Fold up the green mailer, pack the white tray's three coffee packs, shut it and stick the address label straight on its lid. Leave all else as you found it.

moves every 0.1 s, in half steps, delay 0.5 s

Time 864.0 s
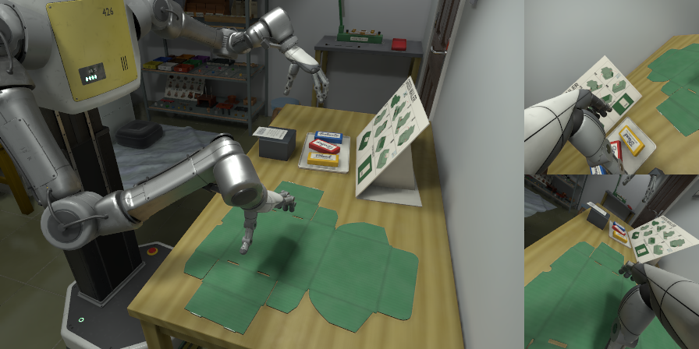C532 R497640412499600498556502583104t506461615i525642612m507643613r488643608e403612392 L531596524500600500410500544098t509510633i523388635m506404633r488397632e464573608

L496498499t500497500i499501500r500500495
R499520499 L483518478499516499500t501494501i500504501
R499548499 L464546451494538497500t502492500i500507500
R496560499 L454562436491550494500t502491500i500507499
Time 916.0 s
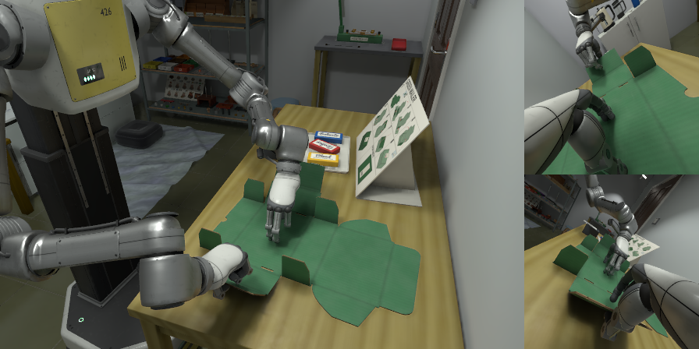C532 R482644384515597521558474578010t516531623i518567624m507547580r489543571e378607368 L507654433500600498524502597078t510502633i524410635m507404635r489457570e487597540

R542500583t505524496e544512540
R534506566t503517496e533512535
R520504539e520508522
R497494494t501505499e499500499
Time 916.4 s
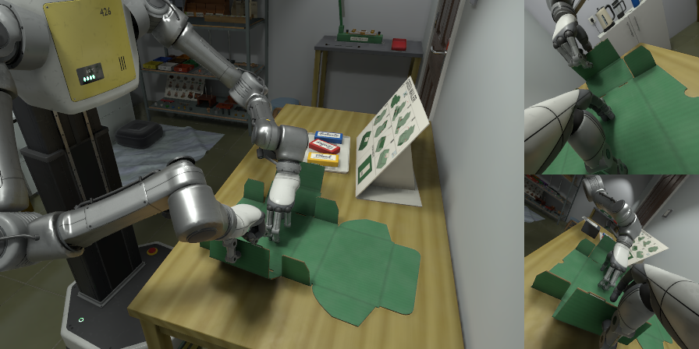C532 R490633400511599513558483579024t514518624i518568624m507547581r489544572e388606371 L507654433500600498524502597078t510502633i524411635m507404635r489457570e487597539

R477482455t500502499i500498499
R469478437t500499500
R469484434t499495501i500498499
R469500434504500499500t498492502
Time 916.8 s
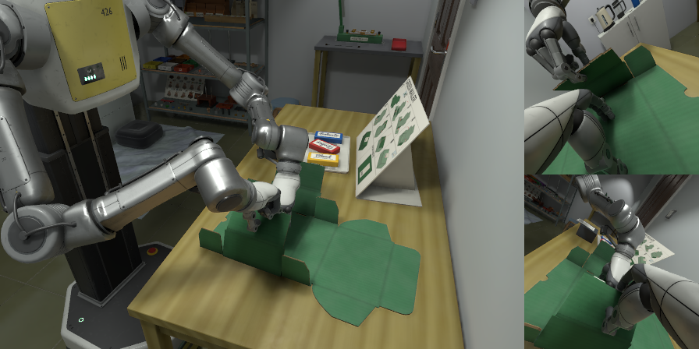C532 R497633414510599514558483579001t518541620i518569624m507547580r489544571e396608378 L507654433500600498524502597078t510502633i524410635m507403635r489457570e487597539

R468514433507500496500m499501501
R468522433508500494500t499496501i500497499
R468526435508498494500m499501502
R468530435510500496500i501496498e466502492
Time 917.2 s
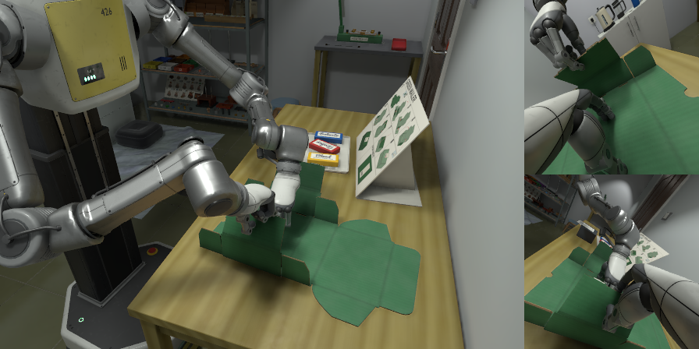C532 R491629403511598514558482579001t518541620i518569624m507546579r489544571e390606371 L507654433500600498524502597078t510502633i524410635m507403635r489457570e487597540

R471522441510500496500
R478482457m500501502
R488442472i499500500
R496452487500500500500i499501501m501500500
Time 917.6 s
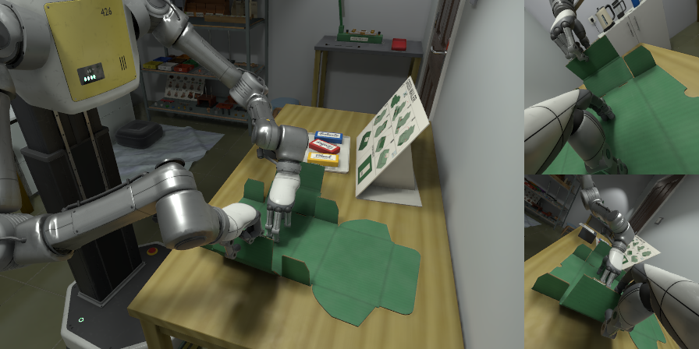C532 R484632388516597520557475578008t517534622i518569625m506547579r489544571e380605367 L507654433500600498524502597078t510502633i524410635m507403635r489457570e487597540

R500482497
hold
hold
R485502538493498499500
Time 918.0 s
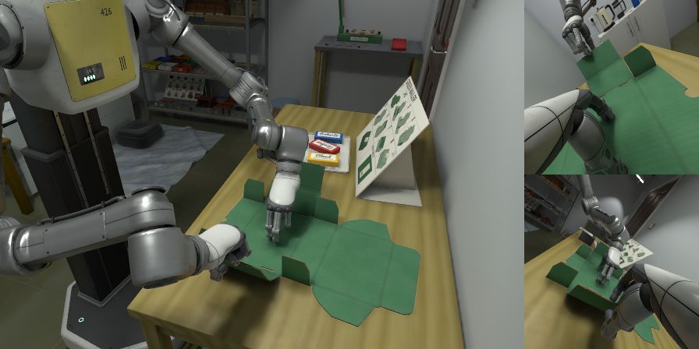C532 R479628378518595524557470577007t517534622i519567623m506547581r489544571e376603363 L507654433500600498524502597078t510502633i524410635m507404635r489457570e487597540

R469500575487496496500
R463500590484496496500
R463500590486496497500
R465502588487496496500e474530533
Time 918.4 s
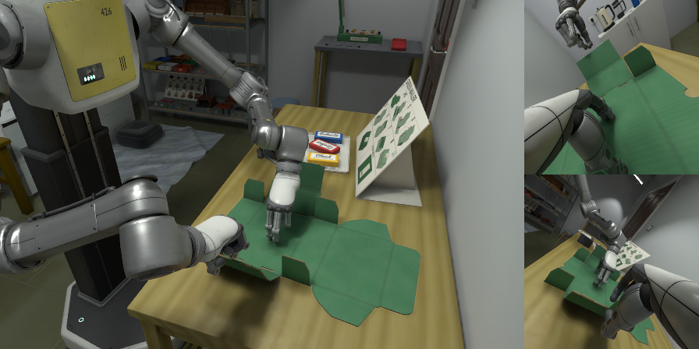C532 R479626378518595525557469577007t517534622i518568624m507547581r489544571e376602362 L507654433500600498524502597078t510502633i524410635m507404635r489457570e487597540

R463504587487496496500
R467512580489496497500
R474524564490496499500
R484538540493498499500
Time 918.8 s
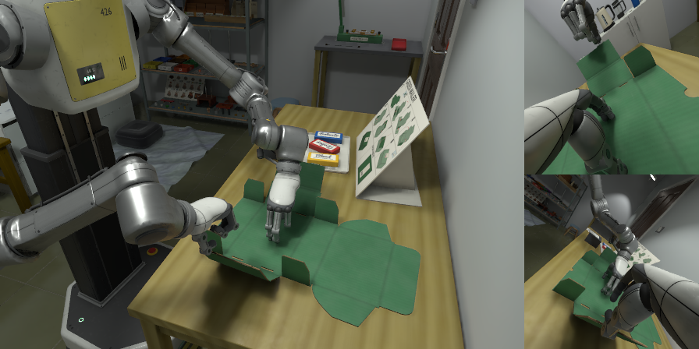C532 R472626395520597514554477581007t517534622i518568624m507547581r489544571e368607366 L507654433500600498524502597078t510502633i524410635m507404635r489457570e487597539

R492546520
R497548509
R500548503e486512520
R500548500e488512519
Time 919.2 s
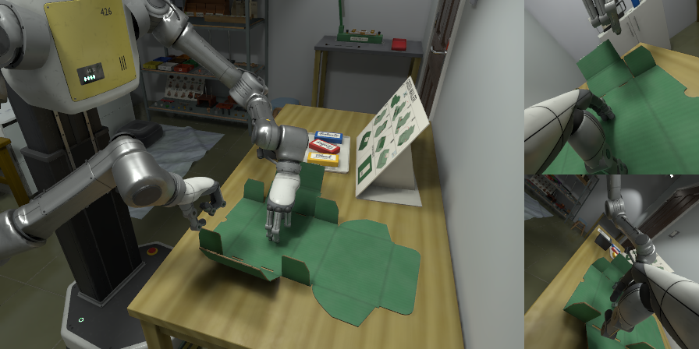C532 R465629412523597505551483584007t517534622i518568624m507547581r489544571e363613374 L507654433500600498524502597078t510502633i524410635m507403635r489457570e487597539

R500544500e489510514
R500526500
hold
hold
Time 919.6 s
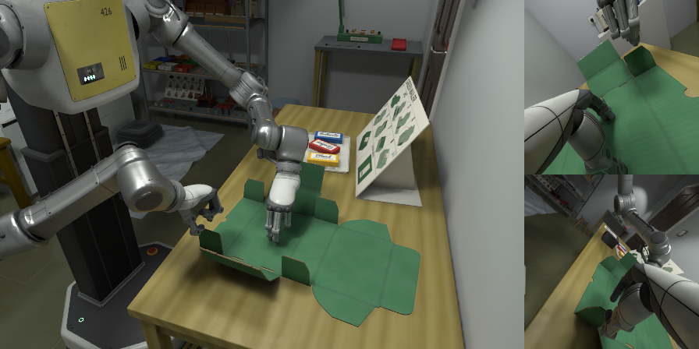C532 R464639415523597504551484585007t517534622i518568624m507547581r489544571e359616378 L507654433500600498524502597078t510502633i524410635m507403635r489457570e487597539

hold
Rt500503500i500496500
Rt501504500i501495500
R500500497i501495500
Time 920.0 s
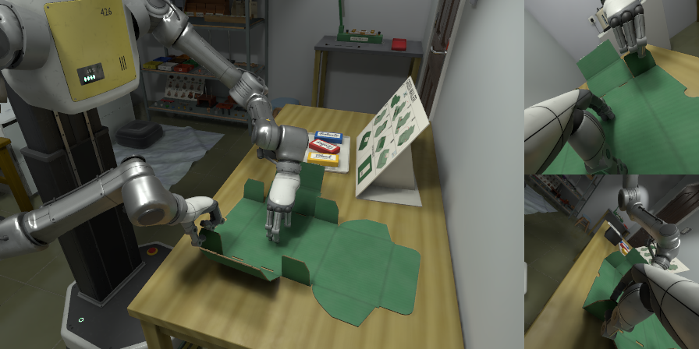C532 R464645415523597505551484585007t517534622i518568624m507547581r489544571e358617380 L507654433500600498524502597078t510502633i524410635m507403635r489457570e487597539

Rt501504501i501495500
Rt500504501i500495500
Rt501505500i500495500
Rt501506500i500495500
Rt501506498i501495497m499500499
Rt501514493i503486491m500500497r500500497
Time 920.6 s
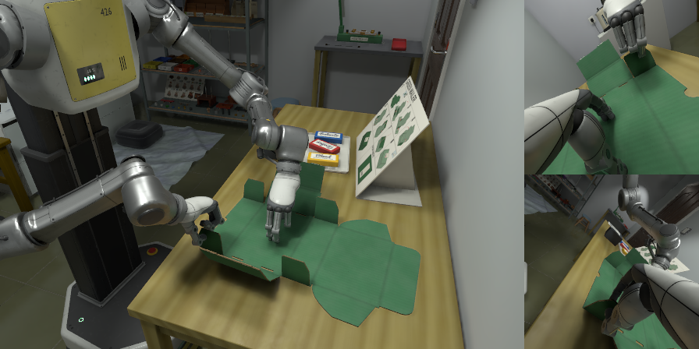C532 R463645415523597504551484585001t518538622i519563624m507547581r489544571e358617380 L507654433500600498524502597078t510502633i524410635m507403635r489457570e487597539

Rt503522488i505478485m500500496
Rt503524487i505477484r500500497
Rt503525487m500500497r500500497
Rt503525487m500500497r500500497
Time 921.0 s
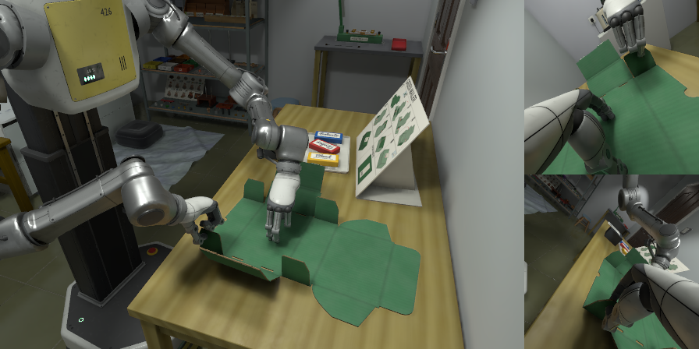C532 R463645415523597504551484585000t518543623i519558625m507547580r489544571e358617380 L507654433500600498524502597078t510502633i524410635m507403635r489457570e487597539

Rt503525487m500500497r500500497
R503496500t503525487m500500497r500501497
R511492497501502499500t503525487m500500497r500501497
R520488494504504499500t503525487m500500497r500501497
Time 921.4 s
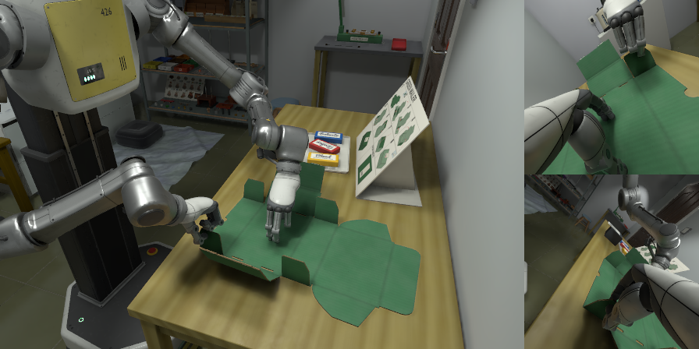C532 R464645415523597504551484585000t519544622i520557623m507547576r489544568e358617380 L507654433500600498524502597078t510502633i524410635m507403635r489457570e487597539

R527486490506504497500t503525487m500500497r500501498
R537486485507506496500t503525486m500501497
R548488482507508496500t503525486r500502499
R553496482507508496500t503525487
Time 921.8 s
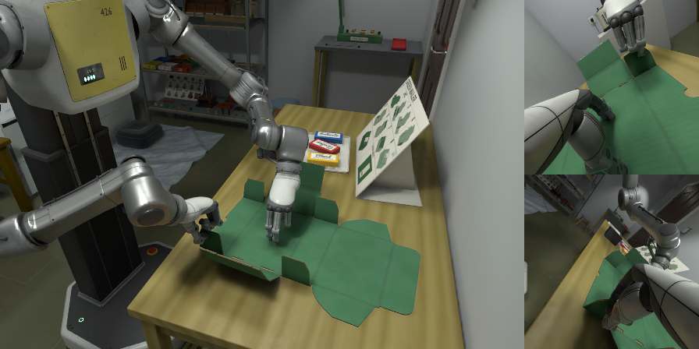C532 R464645415523597504551484584000t519544622i520557623m507547572r489544563e359617380 L507654433500600498524502597078t510502633i524410635m507403635r489457570e487597539

R556506482508510494500t503525487
R553518482508510494500t503525488e530508518
R549530484508510494500t503525488
R542540485508510494500t503525489i505476483
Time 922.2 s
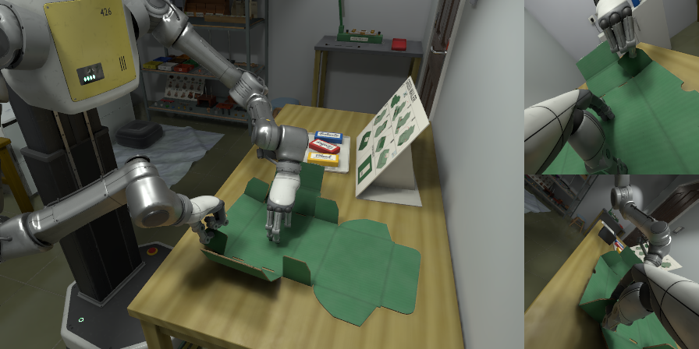C532 R470642412524597508554480581000t518543622i520557623m507548569r489545561e364617379 L507654433501600498524502597078t510501633i523410635m506403635r489457570e487597539

R532546487507508496500t503525490
R520546494506506497500t503525490
R508542500t503524490
R501532501t503524490i506474481 L494514506
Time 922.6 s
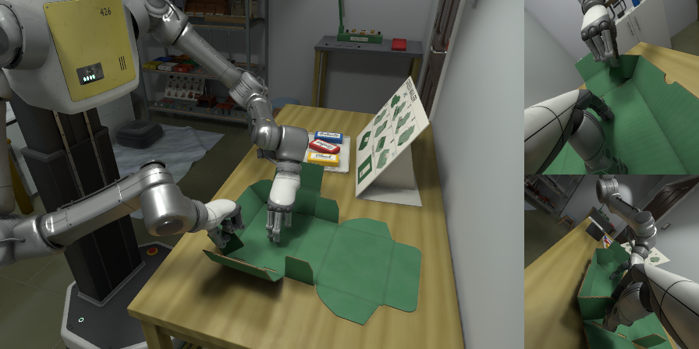C532 R481643408528595511558474577000t519543621i520558624m507548568r489547560e371617381 L507654433501600498524502597080t510502633i523408635m506403635r489457570e487597539

Rt503525489i505475482 L494484506
Rt503525490 L496470501t501493500i501498500m500502500
Rt502525490 L500476500t500499500i501499500m500500501r500500502
Rt503525489i505475484 Lm500499500
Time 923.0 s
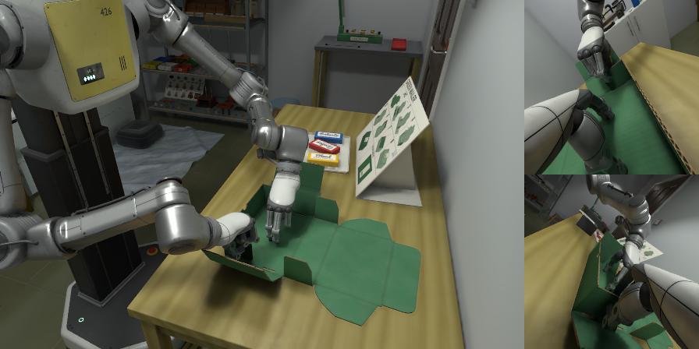C532 R487649406530594515561469573000t519543621i520559624m507548568r489547560e373618383 L507654433501600498524502597080t510501633i524408635m507403635r489457570e487597539

Rt503525489 Lm500499500
Rt503525489 Li500499500
Rt503525489
Rt503525489
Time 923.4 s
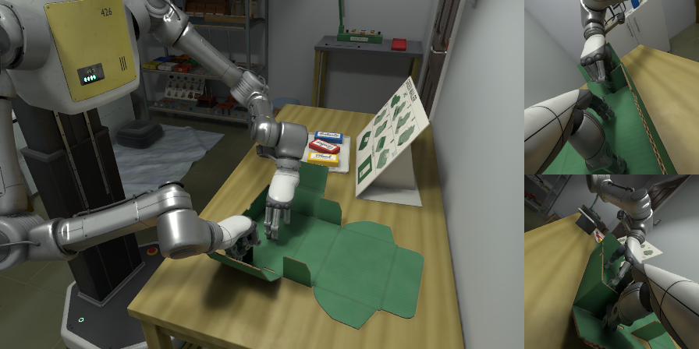C532 R488650406531594514561469573000t519543621i520559623m507548568r489547560e373618383 L506650433500600499524501597074t511494634i525404635m507403635r489457570e488596541

Rt503525489 L501500499
Rt503525489
Rt503525489
Rt503525489
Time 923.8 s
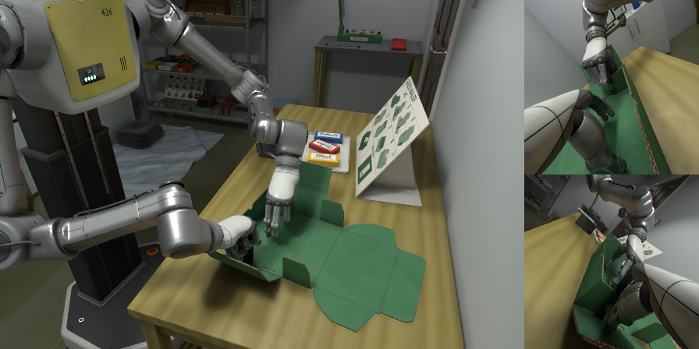C532 R488650406531594514561469573000t519543621i520559623m507548568r489547560e373618383 L506650434500600498524502597077t511496634i526403635m507402635r489457571e488596541

Rt503525489
Rt503525489 L501496501i500502500m500502500
Rt503525489 L510464507500504500500t501496500i500506500m500505500
Rt503525489 L523430514500508500500t501493500i500509500m500508500
Rt503525489 L533420518499508499500t502490500i500510500m500510500
Rt503525489 L540430519499510499500t502490500i500510500m500511500
Rt503525489 L553452518497512497500t502490500i500510500m500511500
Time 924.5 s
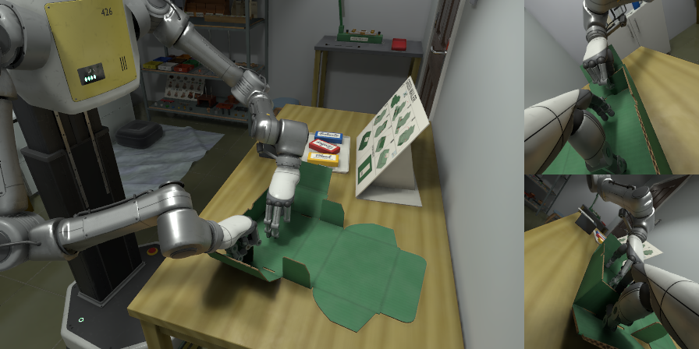C532 R488650406531594514561469573000t519543621i520559623m507548568r489547560e373618383 L506650433500600498524502597077t511496634i526403635m507402635r489457571e488596541

Rt503525489 L562472516496512496500t502490500i500510500m500511500
Rt503525489 L565488516494512494500t502490500i500511500m500510500
Rt503525489 L567496514493512493500t502490500i500505500m500505500
Rt503525489 L565500513493512493500t501495500i500505500m500505500
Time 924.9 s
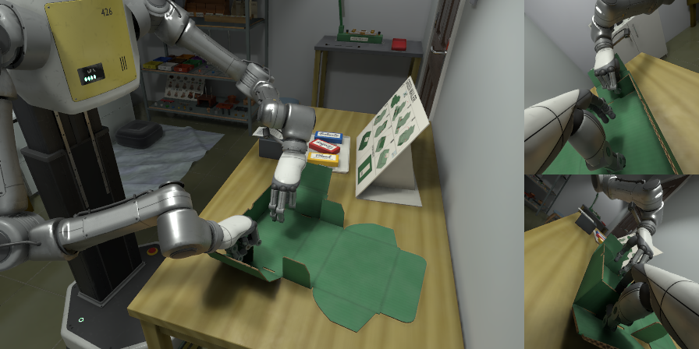C532 R488650406531594514561469573000t519543621i520559623m507548568r489547560e373618383 L512636436501600497529502596058t512487634i526413635m507413635r489457571e495587544

R494524500t503525489 L564502512493510493500t500497500
Rt503525489 L554512510494510494500i500502500m500501500
Rt503525489 L541524509497508494500t501490498i499505499m500504499r500500498
Rt503525489 L527530507499504496500t500498500i500501500m500501500r501500500
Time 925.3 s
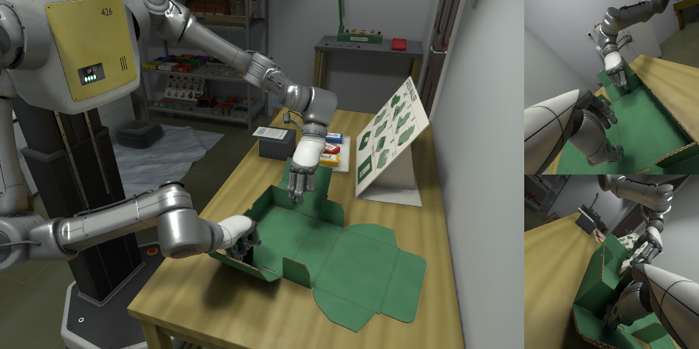C532 R488650406531594514561469573000t519543621i520559623m507548568r489547560e373618383 L526631440504600493538505592032t514475634i526427635m507426635r489457571e498581543

Rt503525489 L513534501t500496499i500502499m500503499r500500499
Rt503525489 L503536500499500499500t499503501i500498501m500499501r500500501
Rt503525489 L500534500
Rt503525489 L499520499
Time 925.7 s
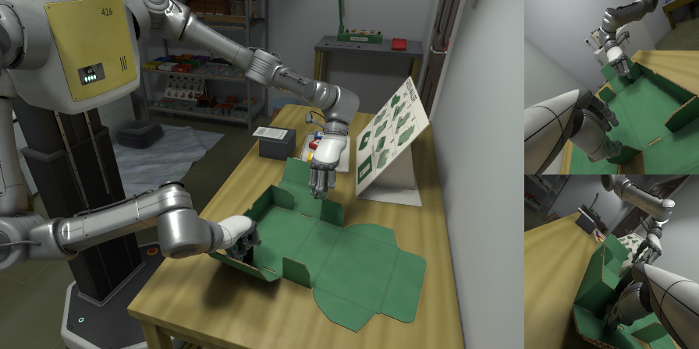C532 R488650406531594514561469573000t519544621i520559623m507548568r489547560e373618383 L539633442507599488546508588024t515470634i526430635m507430635r489457571e500579540

Rt503525489 L499506499m500499500
Rt503525489
Rt503525489
Rt503525489 Lt500498500i500504500m500502500
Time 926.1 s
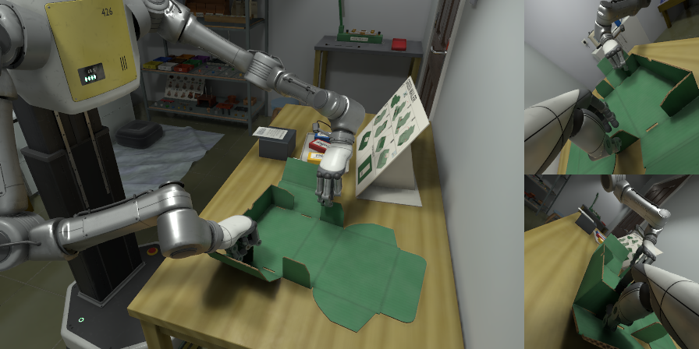C532 R488650406531594514561469573000t519544621i520559623m507548568r489547560e373618383 L542640443508599487547508588019t516467634i525431636m507431635r489457571e498582537

Rt503525489 Lt501495500i500507500m500506500
Rt503525489 Lt501495500i500507499
Rt503525489 Lt501495500i500507499m500506500
Rt503525489 Lt501496500i500506500m500506500
Rt503525489 Lt501496500i500505500m500506500
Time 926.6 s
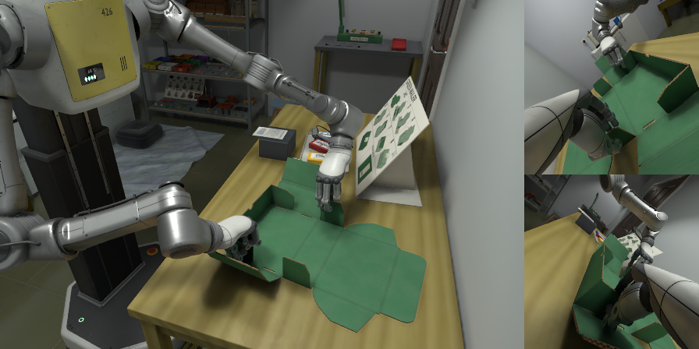C532 R488650406531594514561469573000t519544621i520559623m507548568r489547560e373618383 L542642443509599487547508588022t515468634i525431636m507430636r489457571e498582537

Rt503525489 Lt501496500i500505500m500506500
Rt503525489 Lt501496500m500505499
Rt503525489 Lt501493498i499504498m500503498
Rt503525489 Lt502479491i497510495m499509494r500500497
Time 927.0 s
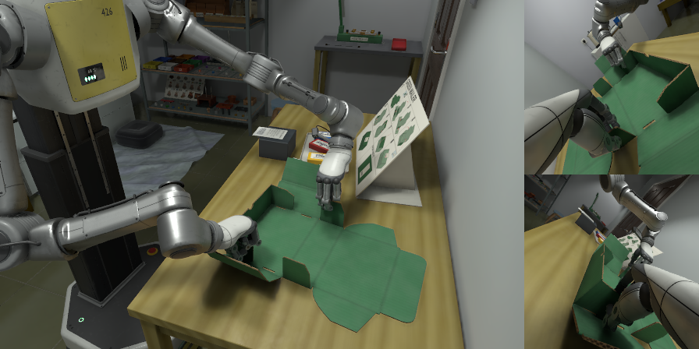C532 R488650406531594514561469573000t519544621i520559623m507548568r489547560e373618383 L542642443509599487547508588007t516462634i525440635m507438636r489457571e498582537

Rt503525489 Lt504467483i496516492m499515491
Rt503525489 Lt504465481i496518491m499516490r500500497
Rt503525489 Lt504465482r500500497
Rt503525489 Lt504465482i495517492m503516491r500500497
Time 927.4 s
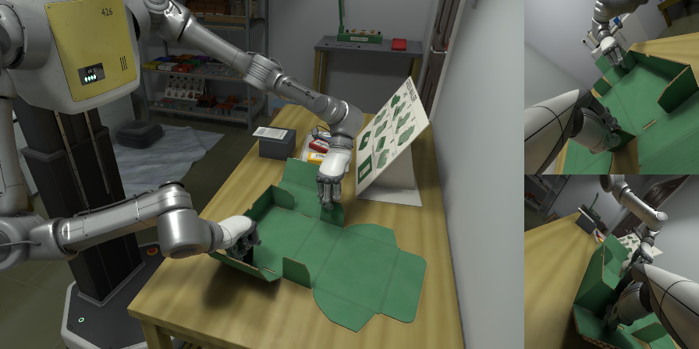C532 R488650406531594514561469573000t519544621i520559623m507548568r489547560e373618383 L542642443509599487547508588000t517460635i526444636m507443636r489457571e498582537

Rt503525489 Lt504466482r500500497
Rt503525489 Lt503466482r500499497
Rt503525489 Lt503466482r500499497
Rt503525489 Lt503465482r500499497
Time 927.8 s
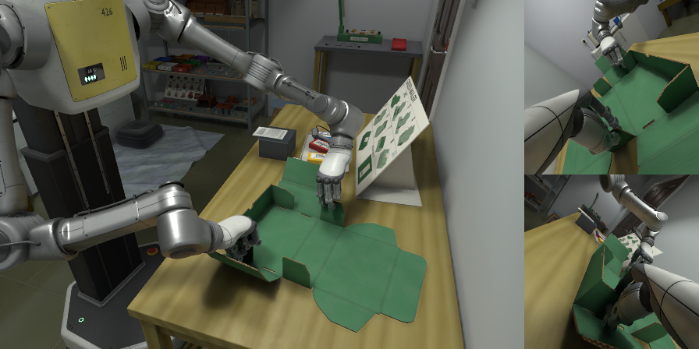C532 R488650406531594514561469573000t519544621i520559623m507548568r489547560e373618383 L542642443509599487547508588000t517457634i523445635m503444635r489456568e498582537

Rt503525489 L499500501t503465482
Rt503525489 Lt503465482r500499498
Rt503525489 L496500501t503465482
Rt503525489 L494506503500500497500t503465482m499515491r499498499
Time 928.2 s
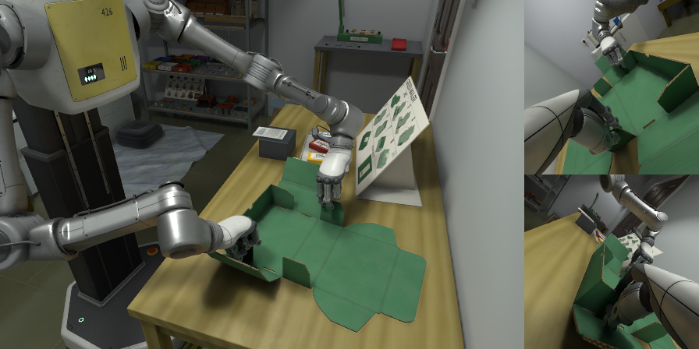C532 R488650406531594514561469573000t519544621i520559623m507548568r489547560e373618383 L542642443509599486547508588000t517458634i528445635m506444635r489456564e498582537

Rt503525489 L490510504499500496500t503465482i492517491
Rt503525489 L485510507497500494500t504465482
Rt503525489 L476512510497500492500t504465482i492517491m496513492
Rt503525489 L471514513496502490500t504465482
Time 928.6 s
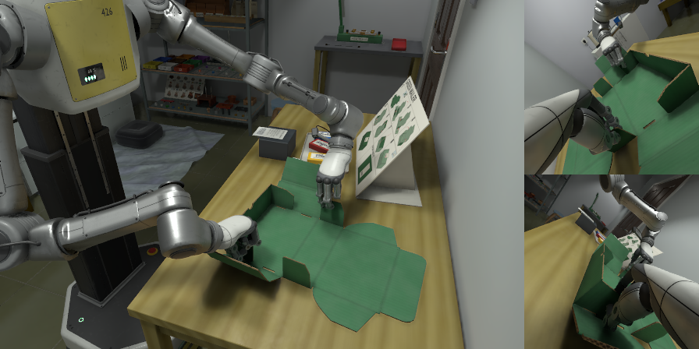C532 R488650406531594514561469573000t519544621i520559623m507548568r489547560e373618383 L541642443509599486547508588000t517458634i528445635m506444635r489454561e498582537

Rt503525489 L465516516494502489500t504465482m496513493
Rt503525489 L459520519491502486500t504465482i494518491
Rt503525489 L455528521491502483500t504466483m496514492
Rt503525489 L455536521491500483500t504467483i495519491m496516490
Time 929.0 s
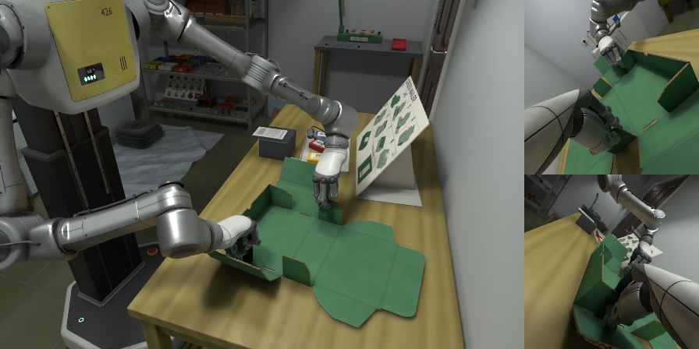C532 R488650406531594514561469573000t519543621i520559623m507548568r489547560e373618383 L539642444514598484547507588000t517458634i528446635m509445634r488453560e496585542

Rt503525489 L456542519488500483500t504467483m497517489
Rt503525489 L459554519490502485500t504468483m500518489
Rt503525489 L464566520491502486500t504468484
Rt503525488 L473568519496502490500t504469484
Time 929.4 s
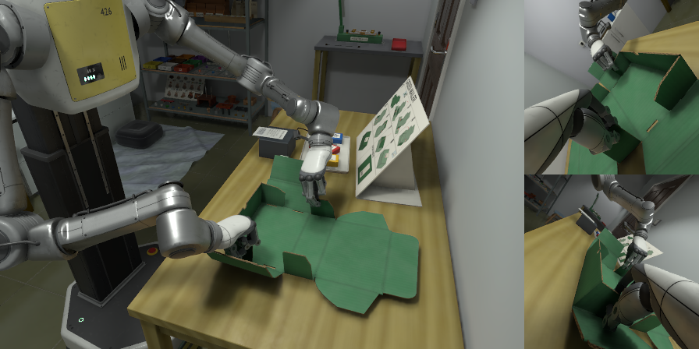C532 R487650406531594514561469573000t519543621i520559623m507548568r489547560e373618383 L532643447526594478548507587000t518456633i524443635m508443636r488453560e491590553

Rt503526487 L479564513496504496500t503470484m498523485
Rt503526486 L486560509t503470484
R504502499500500500500t503526486 L504502499501500501500t503470485
Rt503526486 L504502499499500501500t503470485
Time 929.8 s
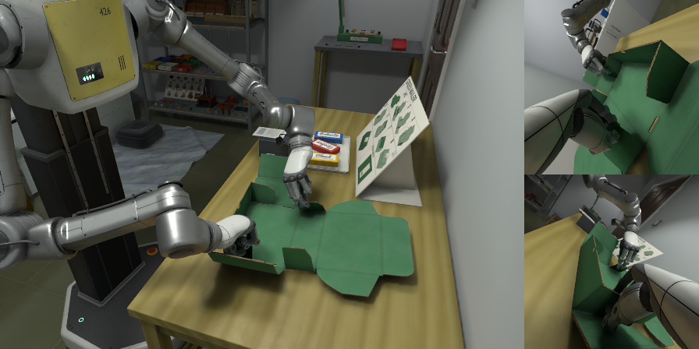C532 R487650406531594514561469573000t518542622i520559624m507548568r489547560e373618383 L525647449539588471548507587001t518454632i527436637m507438639r488453560e482597562

Rt504527486 L503510497t504468484m497522487
R497504503t503527486i505476484 Lt504468483
R497504503t503527486 Lt504468483
Rt503527486 L494512500499502504500t504468483
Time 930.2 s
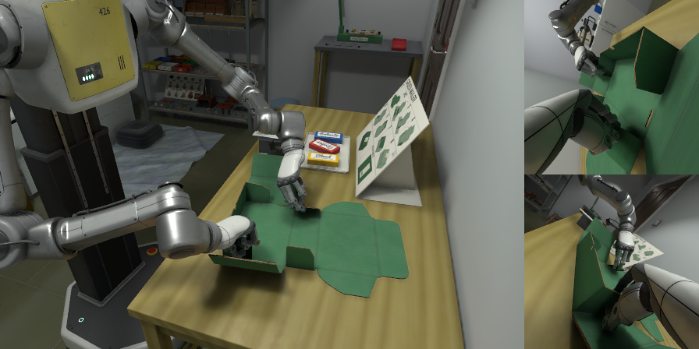C532 R487650406531594514560469574000t518542622i520559623m507548568r489547560e373618383 L524647450544586474547503588000t518455632i527438637m508438638r488453560e480599562

R499510501t503527486 L504512499502502516500t504468483
R499516501t503527486 L514510494506502525500t504468483
R500518500t503527486 L522508491508500530500t504468483
Rt503527486 L527504493506498531500t504468483
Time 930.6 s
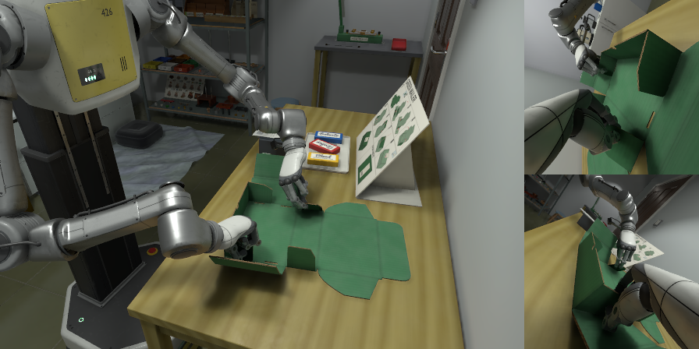C532 R488650406531594514560469574000t518542623i520558624m507548568r489547560e373618383 L526647450545585472547504588000t518456633i526440636m508440637r488453560e480599563

Rt503526486 L530504492509498531500t504468483
Rt503526487 L531502491510498530500t504468484
Rt503526487 L531504491512496531500t504468484m497519489
Rt503526487 L531504491512496531500t504469484
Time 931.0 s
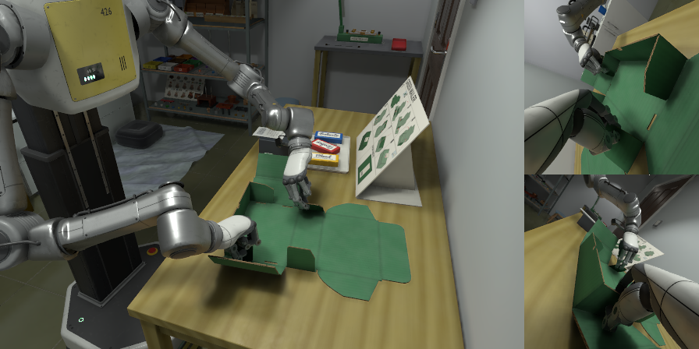C532 R488650406532594514560469574000t518542622i520558623m507548568r489547560e373618383 L528647449533591476547506588000t518455633i527440636m508440637r488453560e486594558

Rt503525487 L531504491515496531500t504469484
Rt503525487 L528502491515496528500t504469484
Rt503525487 L518504493509498520500t504469484m499518491
Rt502525487 Lt503469484
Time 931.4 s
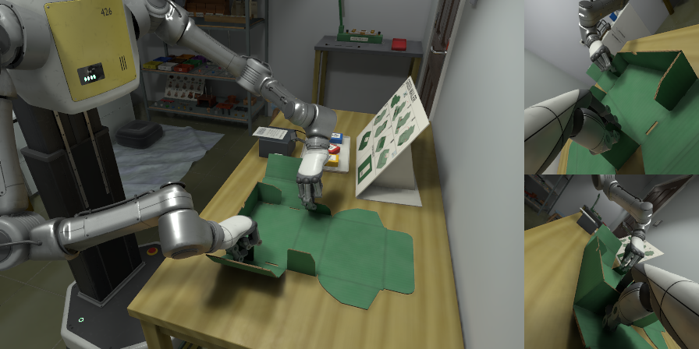C532 R488651406532594514560469574000t518543622i519559623m507548568r489547560e373618383 L533645447514598483545509589000t518455632i527441636m508441636r488453560e493588549

Rt502525487 L500506503501498501500t503469484
Rt502525487 Lt503469483m497517491
Rt502525487 L499506501t503469483
Rt502525487 L499506501500498500500t503469483
